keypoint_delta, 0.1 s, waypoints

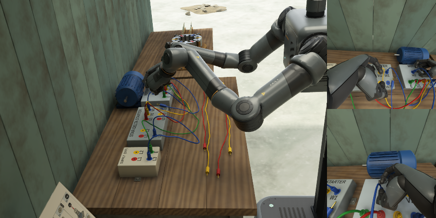R -123 727 1605, -11 76 -64, -93 14 33, 4, tips 17 32 107, 25 61 109, 6 44 75, -13 40 67. L -74 623 1377, 18 75 64, 95 -31 10, 11, tips 17 -28 108, 26 -66 110, 6 -44 75, -13 -40 67. Base. Camera 814, -5 47 88, 100 10 0

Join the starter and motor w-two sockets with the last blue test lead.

R500499500505500499497501502t500500501i500500500m500500499r500500498 L502500488506498502498501501t499500500i500500500m500500500r500500500 B500500500
